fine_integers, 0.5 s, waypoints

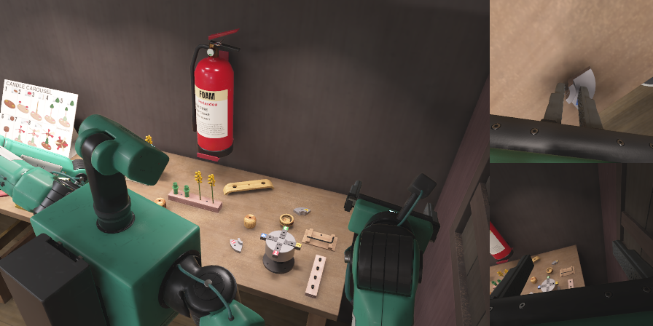R 253 -501 640, 95 20 -25, 19 -98 -7, 110. L 287 504 26, 0 -1 -100, -62 -78 1, 19. Base. Camera -334 -578 1085, 68 44 -58, 56 -83 3
25259,-50106,64031,-23588,-1611,-18059,11000,28692,50404,2614,29573,-10281,29,1914,0,0,0

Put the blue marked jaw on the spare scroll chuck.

25241,-50135,64027,-23582,-1588,-18039,11000,28645,50432,2662,29583,-10291,30,13,-4,-1,-5
